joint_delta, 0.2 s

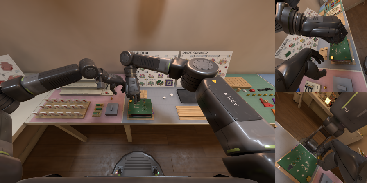R joints 92 2 -95 64 122 -108 -124, 406 13 175, 0 -1 -100, -98 -18 0, 11, tips 14 32 124, 24 57 125, 6 59 125, -10 43 56, -22 42 51. L joints 85 50 -86 107 88 -53 -3, 463 119 173, 0 0 -100, -50 87 0, 28, tips 15 -25 125, 24 -68 125, 6 -68 126, -10 -40 66, -21 -39 59. Torso joints 313. Base. Head 0 47. Camera 85 5 602, 66 0 -75, 0 -100 0

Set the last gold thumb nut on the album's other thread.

R500501500500500500499489t501512496i499495498m500494498r500500500l501500500 L500498500499499499501499t500500500i500500500m500500500r500500500l500500500 B494529500
